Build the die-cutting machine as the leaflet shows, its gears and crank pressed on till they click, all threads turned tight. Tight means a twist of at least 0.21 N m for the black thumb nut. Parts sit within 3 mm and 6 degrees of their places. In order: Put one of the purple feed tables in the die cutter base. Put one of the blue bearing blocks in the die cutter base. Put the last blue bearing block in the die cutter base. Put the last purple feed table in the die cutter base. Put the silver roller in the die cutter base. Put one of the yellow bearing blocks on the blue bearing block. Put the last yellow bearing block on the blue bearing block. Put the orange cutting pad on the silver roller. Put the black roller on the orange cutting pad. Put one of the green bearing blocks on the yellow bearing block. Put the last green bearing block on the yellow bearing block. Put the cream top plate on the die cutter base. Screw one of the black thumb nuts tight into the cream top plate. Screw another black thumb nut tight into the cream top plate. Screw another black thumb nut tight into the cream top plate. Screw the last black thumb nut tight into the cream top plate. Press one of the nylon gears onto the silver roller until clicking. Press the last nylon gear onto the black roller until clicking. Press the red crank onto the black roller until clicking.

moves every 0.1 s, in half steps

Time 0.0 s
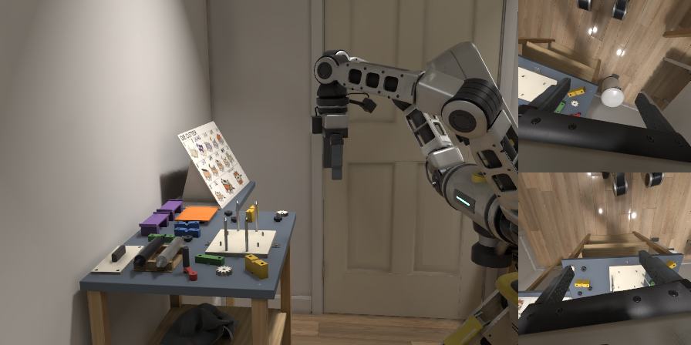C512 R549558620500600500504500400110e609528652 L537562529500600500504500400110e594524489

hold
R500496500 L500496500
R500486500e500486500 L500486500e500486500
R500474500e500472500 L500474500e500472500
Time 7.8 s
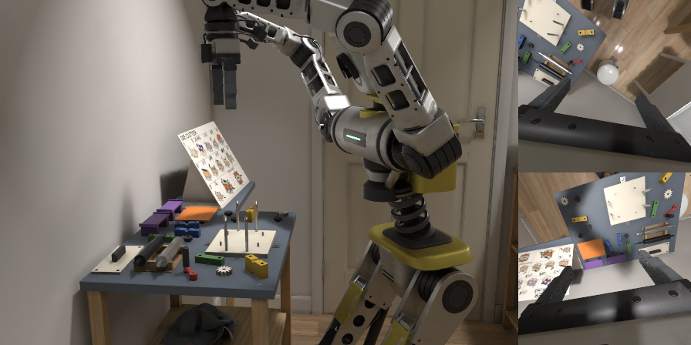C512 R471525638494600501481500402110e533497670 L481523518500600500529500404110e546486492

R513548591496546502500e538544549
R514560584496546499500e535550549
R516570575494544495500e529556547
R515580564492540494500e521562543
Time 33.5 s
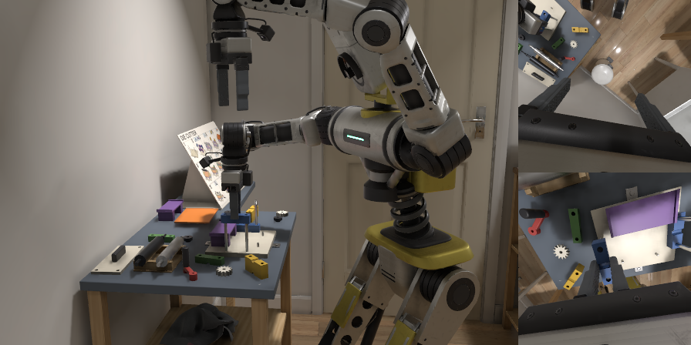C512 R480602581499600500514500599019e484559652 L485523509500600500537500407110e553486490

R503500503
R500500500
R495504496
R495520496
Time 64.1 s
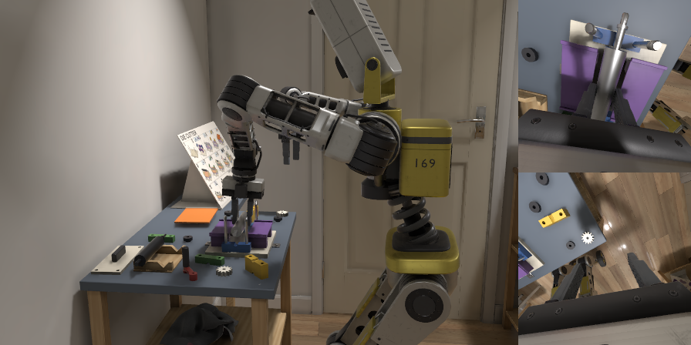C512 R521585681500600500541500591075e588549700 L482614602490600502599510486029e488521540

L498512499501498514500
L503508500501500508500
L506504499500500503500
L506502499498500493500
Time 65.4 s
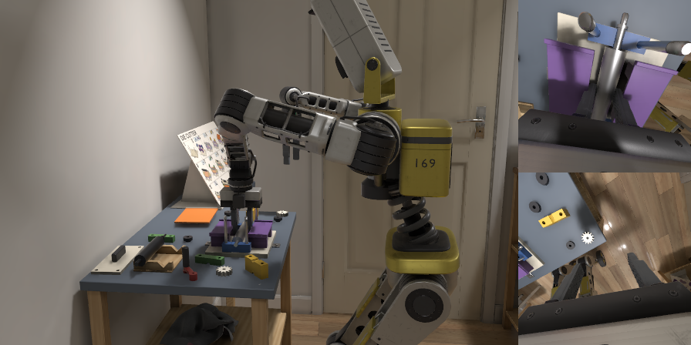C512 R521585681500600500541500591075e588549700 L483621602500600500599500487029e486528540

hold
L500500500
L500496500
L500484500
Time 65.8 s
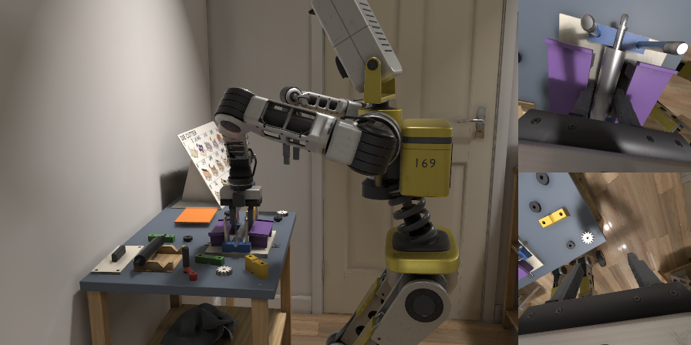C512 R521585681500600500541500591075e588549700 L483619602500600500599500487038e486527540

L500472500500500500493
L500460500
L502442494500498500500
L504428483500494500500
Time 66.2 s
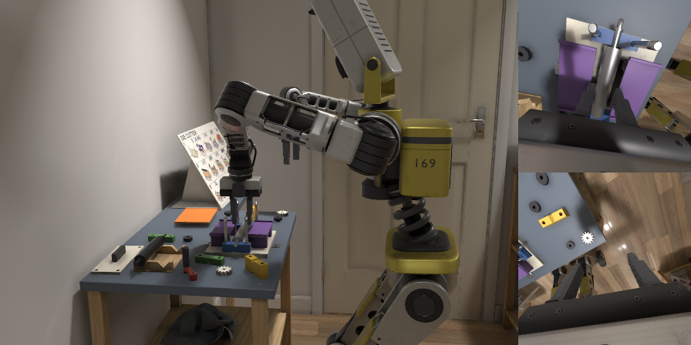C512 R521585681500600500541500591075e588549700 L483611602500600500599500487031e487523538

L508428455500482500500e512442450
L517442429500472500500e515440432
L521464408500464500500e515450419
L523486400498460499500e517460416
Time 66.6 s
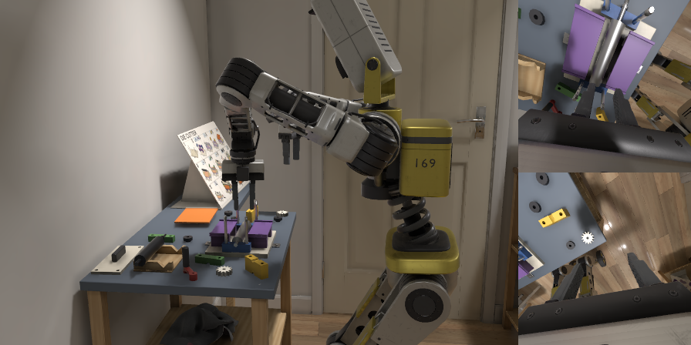C512 R521585681500600500541500591075e588549700 L485599588499600501600501506031e489511524

L524498395498458499500e521466414
L525500394498458499500e522476410
L525502394498458499500e517500397
L524512398498460499500e509532388
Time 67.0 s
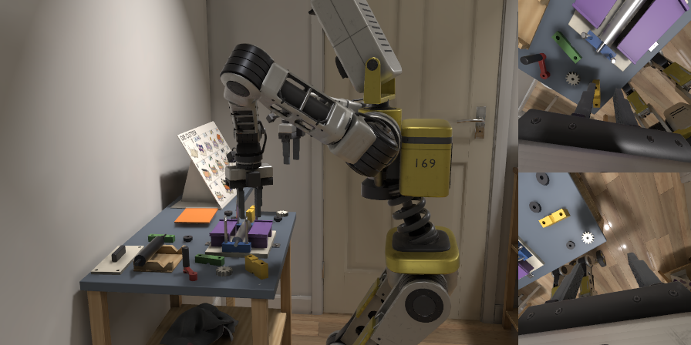C512 R521585681500600500541500591075e588549700 L490598566500600500593500536031e493506503

L519540414500466500500e496564401
L515564435500474500500e487582425
L508566462498486499500e483576458
L503554484e483558486
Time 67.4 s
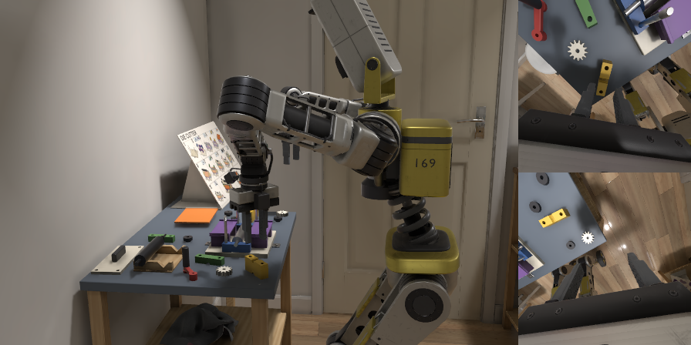C512 R521585681500600500541500591075e588549700 L493609551500600501585500553031e491521487

L500530497499498502500e488532498
hold
L500500500500500500500
hold
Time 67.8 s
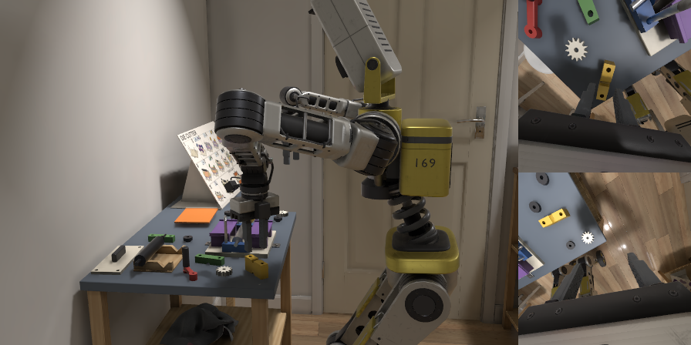C512 R521585681500600500541500591075e588549700 L494613551500600500584500554031e490525486

L499500502
L499500502500500500511
hold
hold
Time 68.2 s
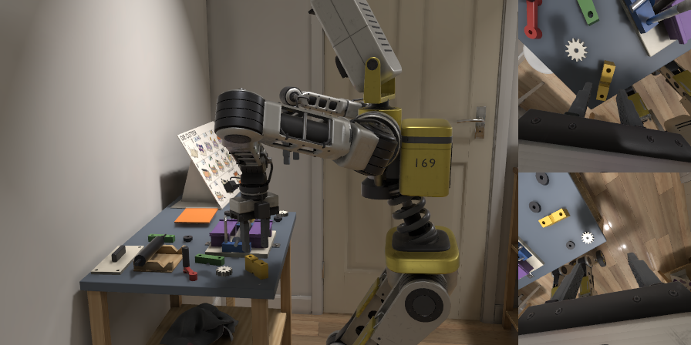C512 R521585681500600500541500591075e588549700 L493613551500600500584500554042e490525487

hold
L500502500
L502516501
L502530501e490526502
L500538500e490540497
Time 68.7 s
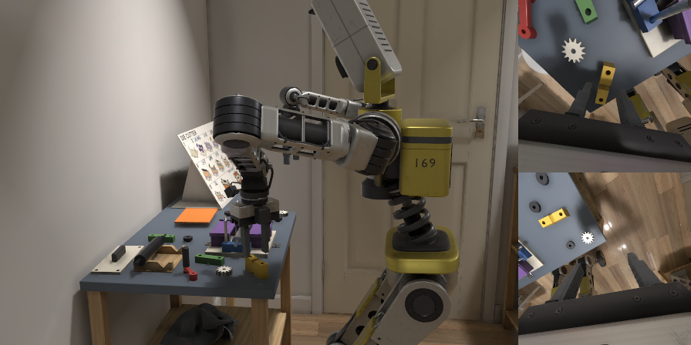C512 R521585681500600500541500591075e588549700 L493617551500600500584500554042e489528487

L500536500e491536498
L500530500
L500522500
hold
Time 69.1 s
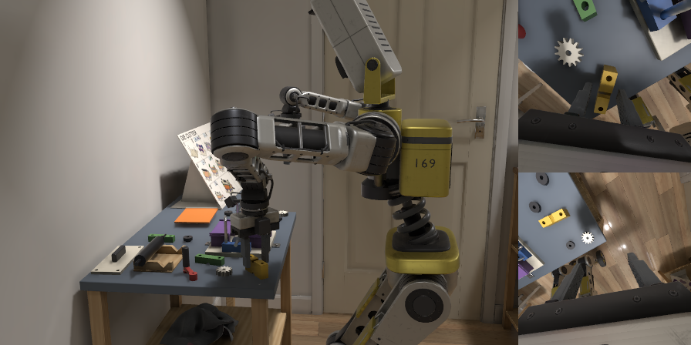C512 R521585681500600500541500591075e588549700 L493623551500600500584500554042e487534488

hold
L500500500
hold
L500500500500498500460
L500500500500498500460
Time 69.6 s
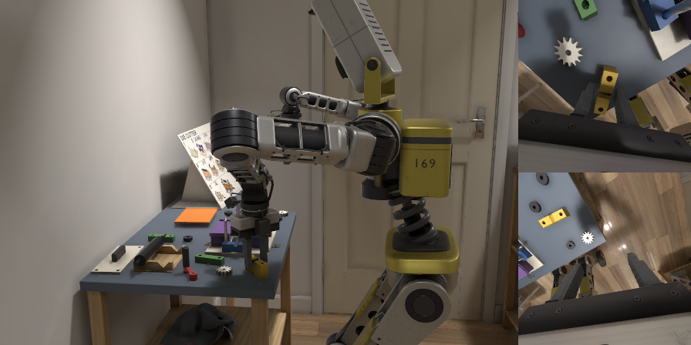C512 R521585681500600500541500591075e588549700 L493623551500600500584500555020e487534488

L500500500500500500467
hold
L500496500
L500480500
L500458503
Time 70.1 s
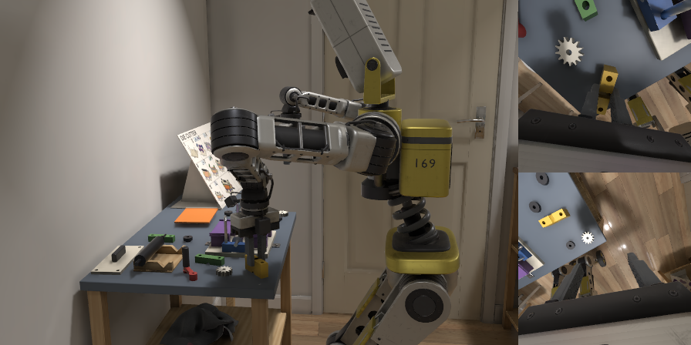C512 R521585681500600500541500591075e588549700 L493621551500600500584500555019e488533487

L495434509500494500500
L490418518500484500500
L483414533500472500500e506452521
L477422551500458500500e498452540
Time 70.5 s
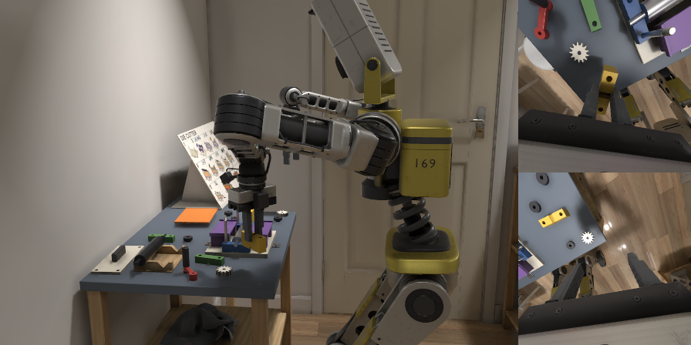C512 R521585681500600500541500591075e588549700 L492605555500600500577500564019e490525487

L468436567498446499500e489460561
L463450576500438500500
L461460582500434500500
L462470580500434500500
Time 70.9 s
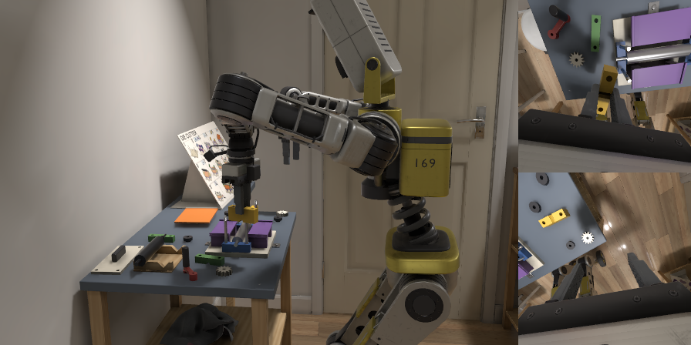C512 R521585681500600500541500591075e588549700 L484594571500600500542500591019e487518502

L468478564502446501500
L479484545502462501500
L489492522502480501500
L496498507
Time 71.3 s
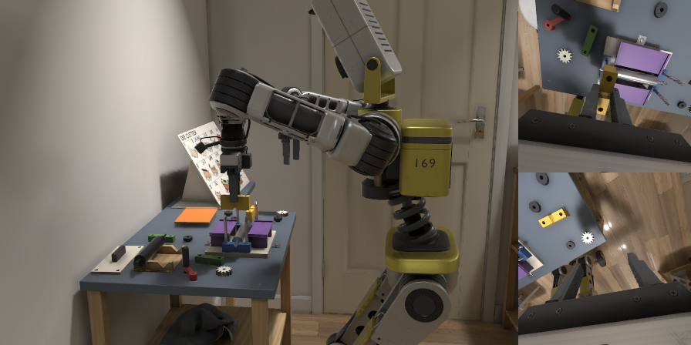C512 R521585681500600500540500591075e588549700 L480590581500600500513500599019e486516512

hold
hold
L500514497
L500526497
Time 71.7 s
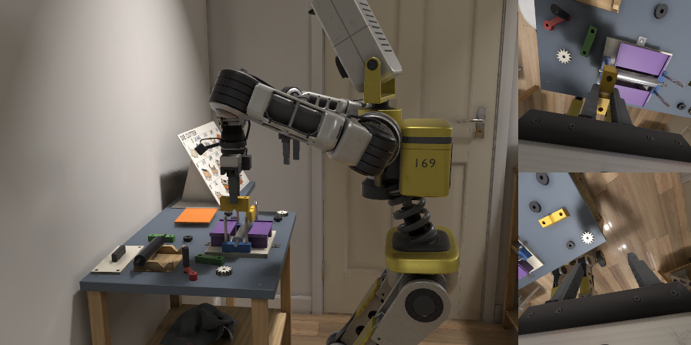C512 R521585681500600500541500591075e588549700 L480592581500600500513500599019e486517512

L500528497
L500522497
L500512500
L500504500
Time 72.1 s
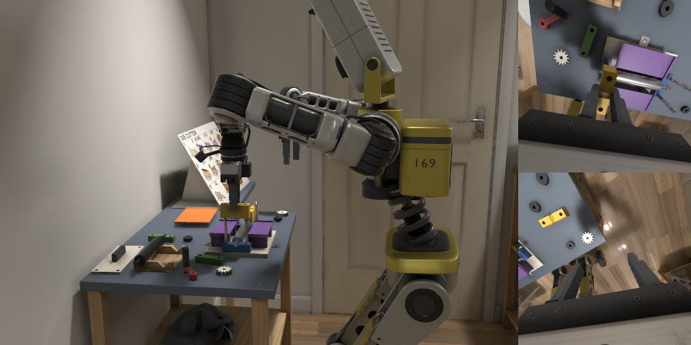C512 R521585681500600500541500591075e588549700 L479596581500600500513500599019e485519512

hold
hold
L500508500
L500516500
L499516502
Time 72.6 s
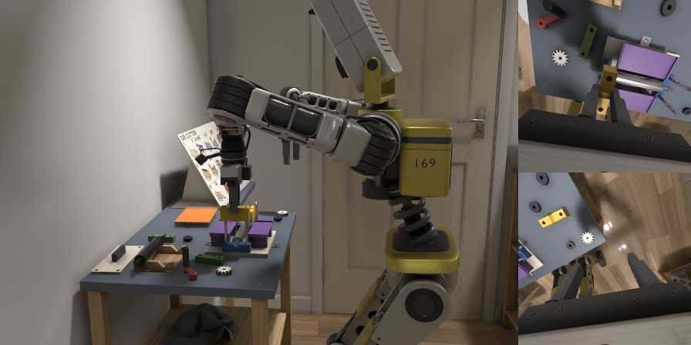C512 R521585681500600500541500591075e588549700 L479598581500600500513500599019e485520513

L497510503
L501506498
L504506495
L505506497
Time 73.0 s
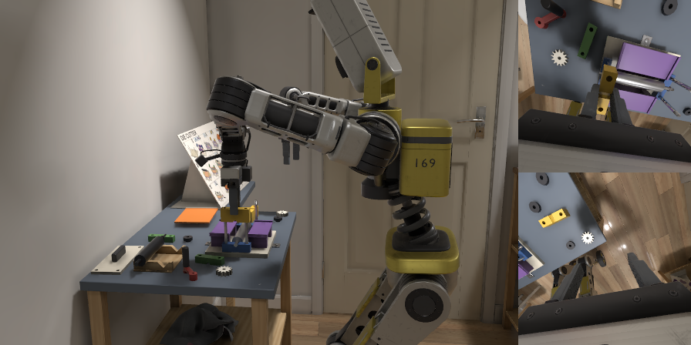C512 R521585681500600500541500591075e588549700 L480599581500600501513499599019e485520512

L503506503
L498502499498500499500
L494506495
L495522496
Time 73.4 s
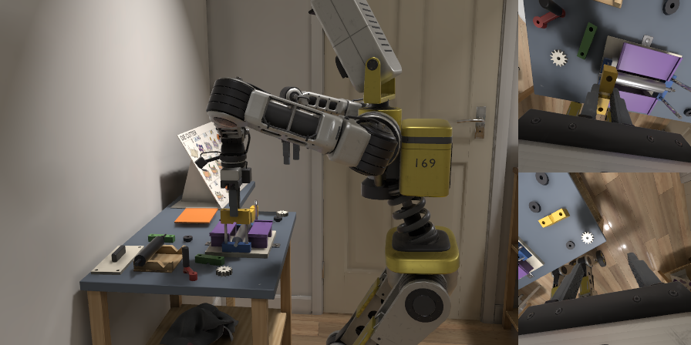C512 R521585682500600500541500591075e588549700 L479600581500600501513499599019e485521513

L498540499e495512512
L498554499
L500558500
L498546499
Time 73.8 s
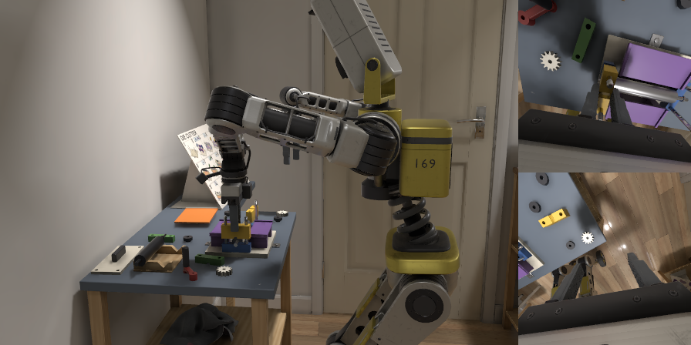C512 R521585681500600500541500591075e588549700 L480611581500600500513500599019e483525515

L500530500
L498514499
hold
hold
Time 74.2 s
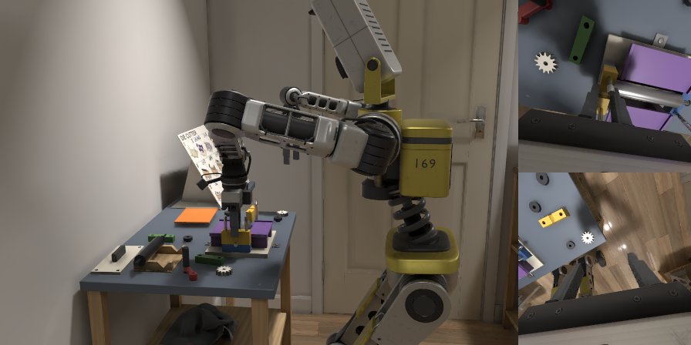C512 R521585681500600500541500591075e588549700 L480614581500600500513500599019e482527516

R480516489500522500467 L500500500500500500510
R459534477500546500500 L500498500500500500508
R440550466500568500500 L500480500
R429558460500582500500 L499460494
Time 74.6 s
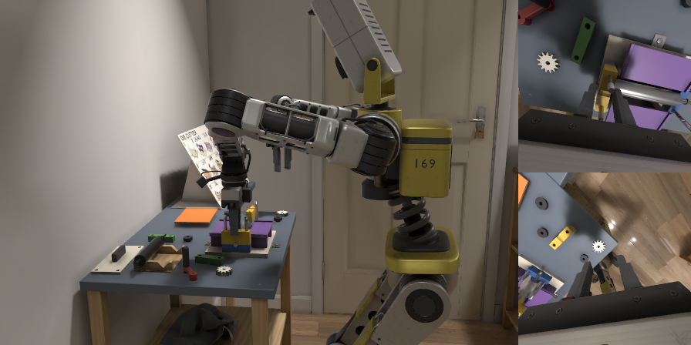C512 R512593676500600500571500570042e580553700 L480611581500600500513500599027e483526516

R425562456500590500500 L499446473
R423562455502592501500 L496444448
R425562456502592501500 L496456419
R426560458500588500500 L496468398
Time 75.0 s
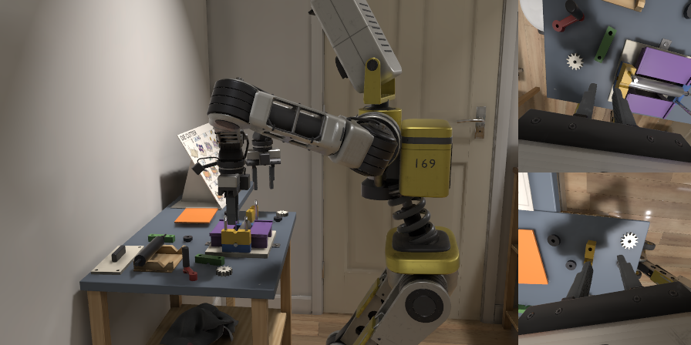C512 R495606667501600500599499510042e562563696 L479601568500600500513500599027e486521503

R438548465500572500500 L495476390e539490395
R456536474502552501500 L493476388
R479518488500528503500 L495474390
R493506496 L496476388
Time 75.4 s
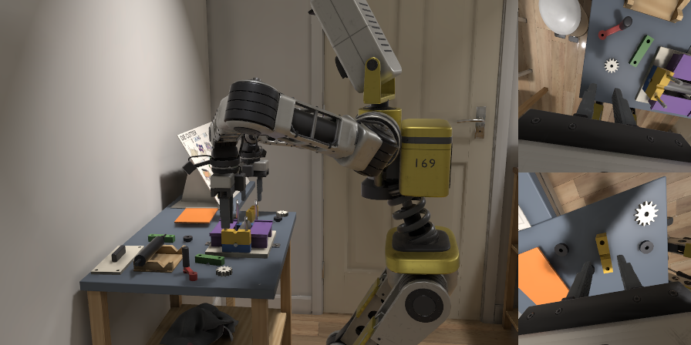C512 R487613663500600500598500478042e553568691 L477595544500600501513499599027e496521480

L496476388
R500500500500500500500 L495476390e569542412
L493476388e572550422
L492474387
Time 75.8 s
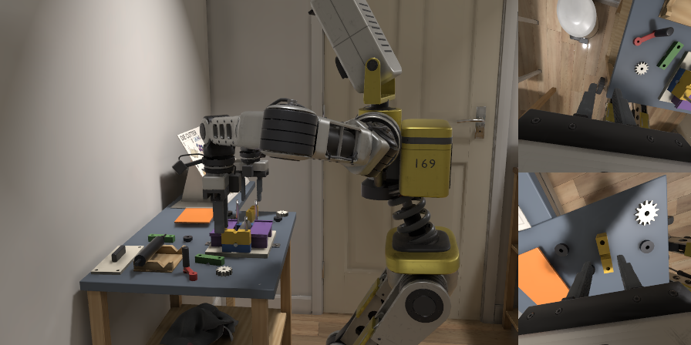C512 R487613663500600500598500478042e553569691 L476590520500600501513499599027e511529460

L493474388
L495476392
L495482411
L495486437
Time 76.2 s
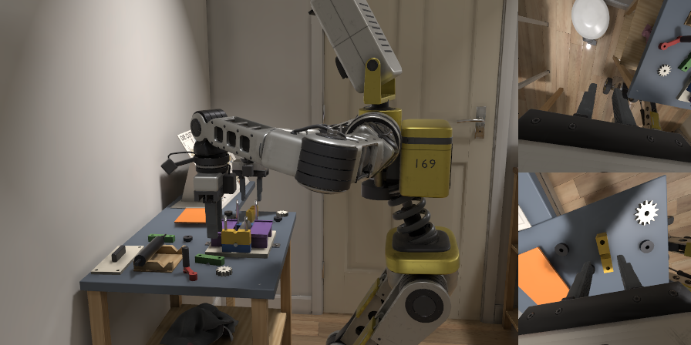C512 R487613663500600500598500478042e553569691 L475586500500600501513499599027e525540450

R500500500 L497492466
hold
hold
hold
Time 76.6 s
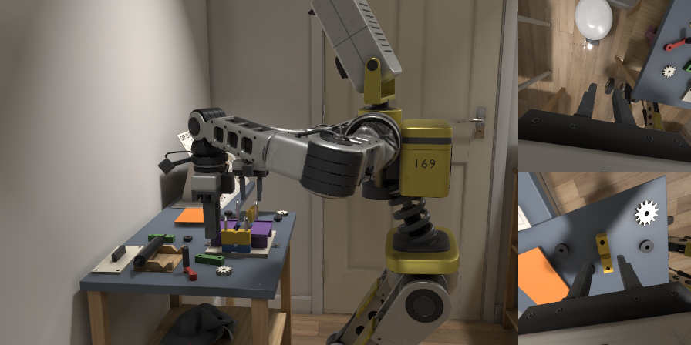C512 R487613663500600500598500478042e553569691 L474585497500600500513500599027e527542449

R500514500500502500500
R503530500500504500500
R503540500500504500500
R503538500500504500500
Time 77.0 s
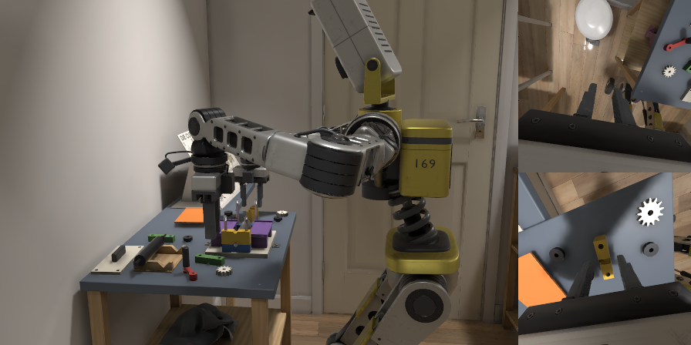C512 R488619663500600500597500476042e554570690 L474585497500600500513500599027e526541449

R500530500
R500522500
R500512500
hold
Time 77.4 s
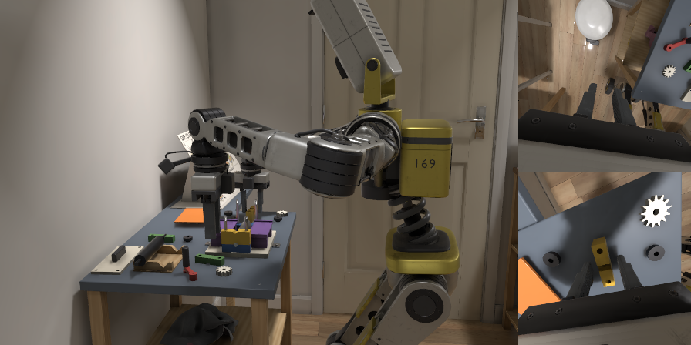C512 R488623662500600500597500475042e554572690 L474585497500600500513500599027e526541449

hold
R500500500500500500460
R500500500500500500460
R500500500500500500463
hold
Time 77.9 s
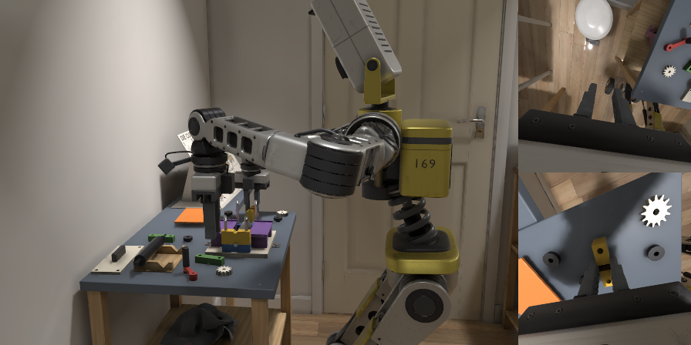C512 R488623662500600500597500475019e554572690 L474585497500600500513500599027e526541449

R500494500
R500474500
R500448497500496500500
R499422486500484500500e485468503
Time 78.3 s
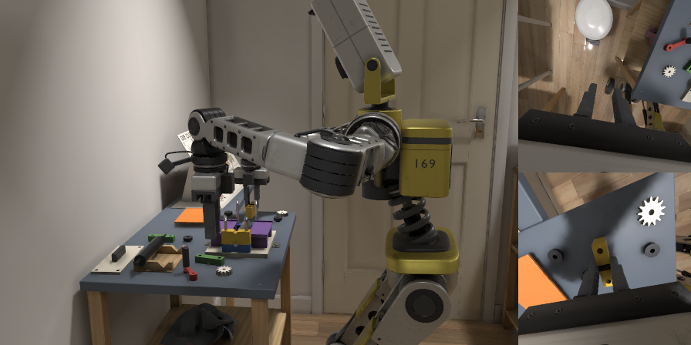C512 R488617662500600500597500476019e554570690 L474585497500600500513500599027e526541449

R497406472500468500500
R497410451500444500500e461454494
R498428433500422500500e458450491
R497450425500412500500e457456486
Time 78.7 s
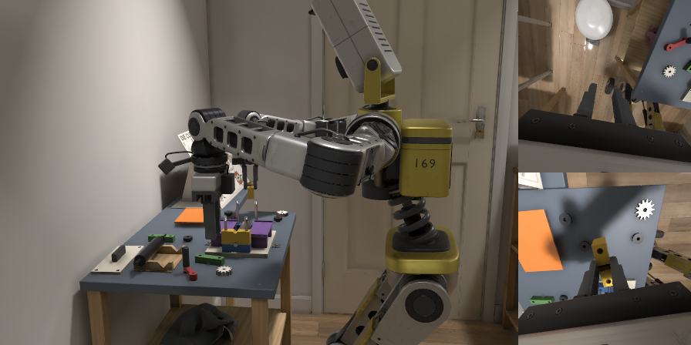C512 R487599653500600500599500515019e547561690 L474585497500600500513500599027e526541449

R497468422500410500500e455460479
R497478422500408500500e457466477
R495480424498408499500e454472470
R495482424498410499500e456470469
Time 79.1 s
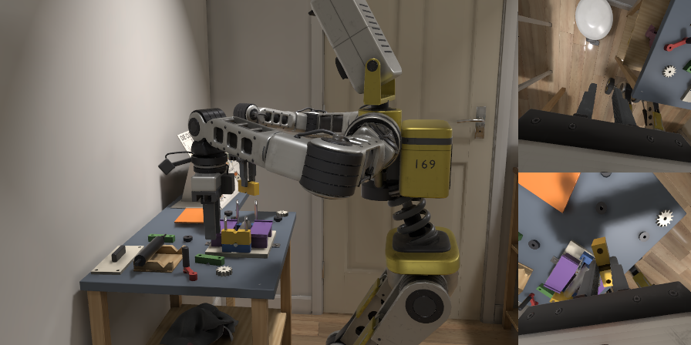C512 R486594636500600500567500574019e537554685 L474585497500600500513500599027e526541449

R497482425500412500500
R498486436500424500500
R497486451499442502500
R499492473497468500500
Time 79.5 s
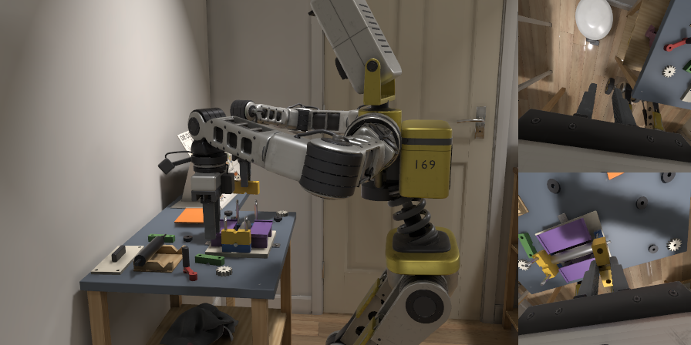C512 R485590623500600500518500598019e529550678 L474585497500600500513500599027e526542449

L500500500
hold
hold
R502516501501500498500
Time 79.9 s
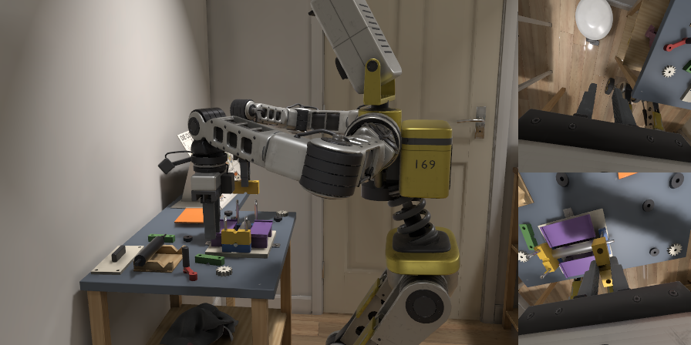C512 R485590621500600499514501599019e528550677 L474585497500600500513500599027e526542449

R502530501
R500532500
R499522502
R500512500500498500500
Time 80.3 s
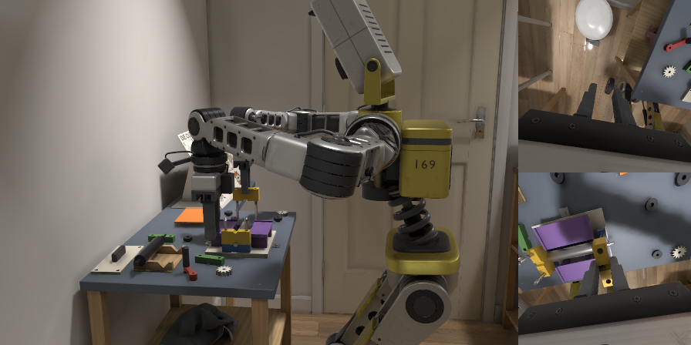C512 R485596622501600500513500599019e529553677 L474585497500600500513500599027e526542449

R500504500
hold
R500500500
hold
R500508500
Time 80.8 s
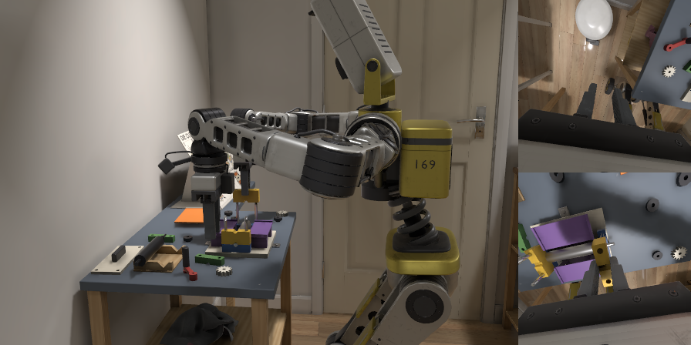C512 R485596622501600500512500599019e529553677 L474585497500600500513500599027e526542449

R500516500
R499516502
R497510503
R501506498
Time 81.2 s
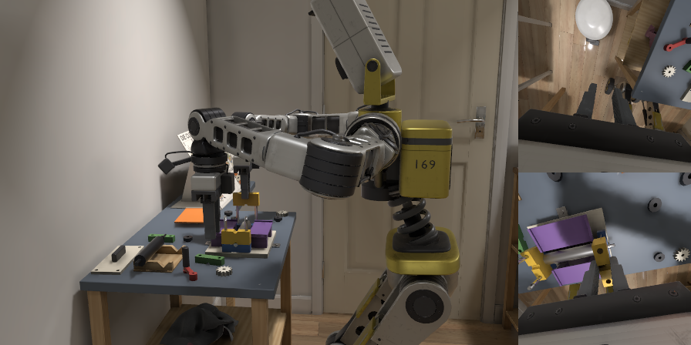C512 R485599622501600500512500599019e529555678 L474585497500600500513500599027e526542449

R505504497
R506502499
R505500504
R499500502
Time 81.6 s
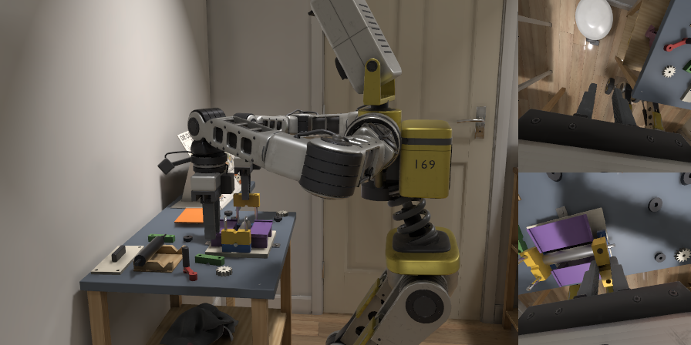C512 R485600622500600500513500599019e529555678 L474585497500600500513500599027e526542449

R495504496
R495522496
R500540500
R502554501
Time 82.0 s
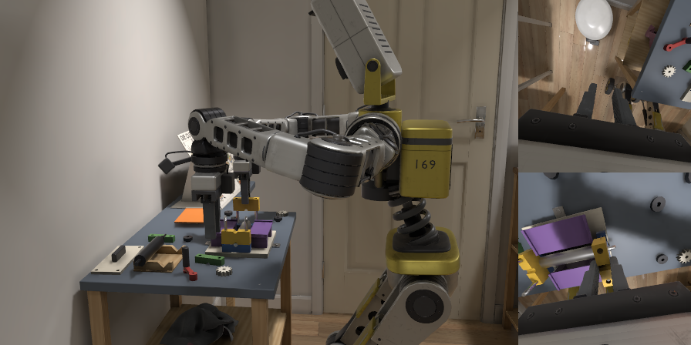C512 R485604622501600500513500599019e529557677 L474585497500600500513500599027e526542449

R502556501
R500544500
R500530500
R500514500
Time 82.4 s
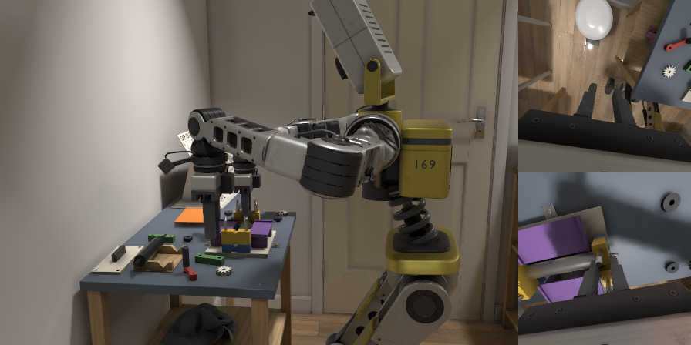C512 R485614622501600500513500599020e530561677 L474585497500600500513500599027e526542449

hold
hold
R500504500500500500510
R500504500500500500508
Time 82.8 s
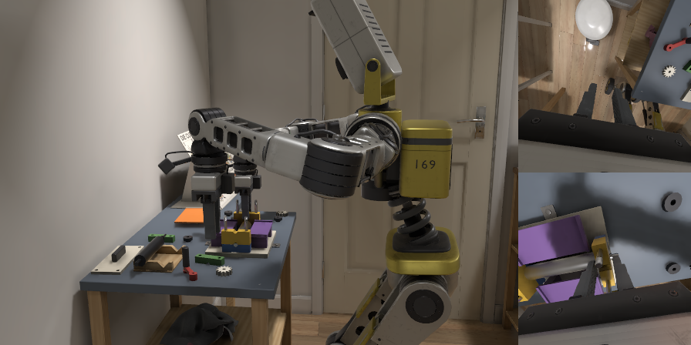C512 R485614622501600500513500599028e530561678 L474585497500600500513500599027e526542449

hold
hold
R500496500
R500480500
R500460500
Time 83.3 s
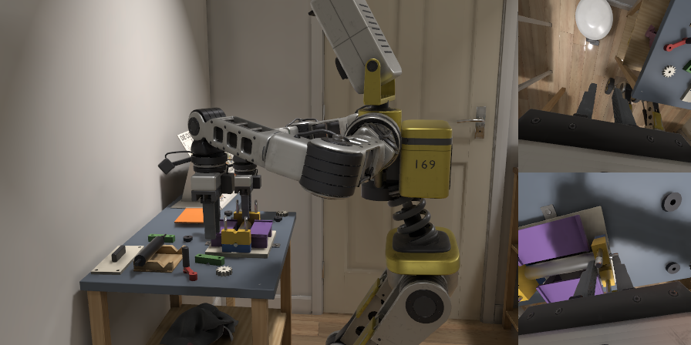C512 R485613622501600500512500599027e530561678 L474585497500600500513500599027e526542449

R502442504
R505432509
R516426528
R529428550
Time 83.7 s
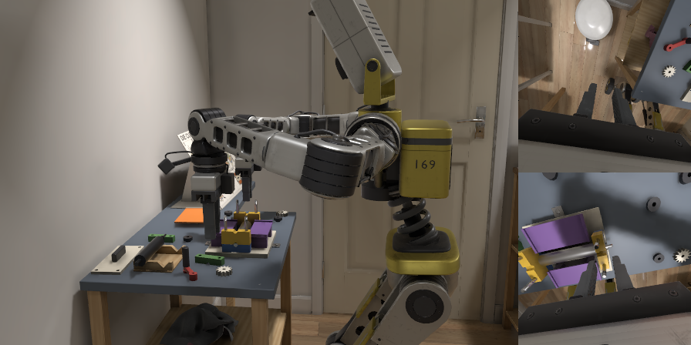C512 R487599624500600500513500599027e531555680 L474585497500600500513500599027e526542449

R543446571
R550468585
R553482590
R555486591
